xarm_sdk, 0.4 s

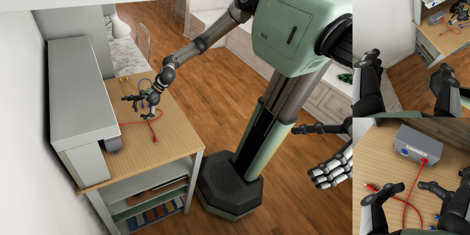R 646 -170 98, 67 10 -74, 40 -89 24, 25, tips 0 -22 129, 23 102 129, 0 20 131, -23 103 129. L 386 404 414, 65 -34 -68, -56 -82 -13, 126, tips 0 76 145, 23 -74 147, 0 -74 147, -23 -74 147. Base. Camera 788 517 783, -32 -63 -71, -91 41 5
right.set_servo_cartesian([645.7, -169.7, 97.7, 162.1, -39.4, 35.6])
right.set_gripper_position(169)
right.move_thumb(0.0, -22.3, 128.7)
right.move_index(23.0, 102.3, 129.1)
right.move_middle(0.0, 20.5, 130.6)
right.move_ring(-23.0, 102.7, 128.8)
left.set_servo_cartesian([385.8, 403.6, 414.5, -169.1, -46.5, -42.4])
left.set_gripper_position(850)
left.move_thumb(0.0, 75.8, 144.9)
left.move_index(23.0, -74.1, 146.5)
left.move_middle(0.0, -74.1, 146.5)
left.move_ring(-23.0, -74.1, 146.5)
base.move(0.0, 0.0, 0.0)

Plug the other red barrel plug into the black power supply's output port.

right.set_servo_cartesian([607.9, -137.4, 98.0, 165.0, -39.4, 56.2])
right.set_gripper_position(168)
right.move_thumb(0.0, -22.7, 129.4)
right.move_index(23.0, 102.4, 129.0)
right.move_middle(0.0, 20.4, 130.7)
right.move_ring(-23.0, 102.2, 128.8)
left.set_servo_cartesian([385.8, 403.9, 414.3, -169.2, -46.5, -42.3])
base.move(0.1, 0.0, 0.0)
